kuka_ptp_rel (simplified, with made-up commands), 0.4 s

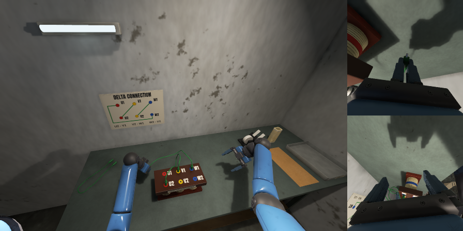R joints 20 42 58 36 -108 -134, 641 -286 150, 3 58 -81, -83 -44 -34, 94. L joints 8 11 101 13 -91 -33, 573 234 87, 36 -17 -92, 46 89 2, 13. Torso joints 695. Base. Camera 119 10 839, 82 9 -56, 11 -99 0

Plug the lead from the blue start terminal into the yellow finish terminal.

R: PTP_REL {A1 -0.04, A2 0.05, A3 -0.11, A4 -0.03, A5 0.06, A6 0.00}
L: PTP_REL {A1 -5.03, A2 -0.82, A3 11.69, A4 0.92, A5 5.54, A6 9.87}
L: GRIP(0.3)
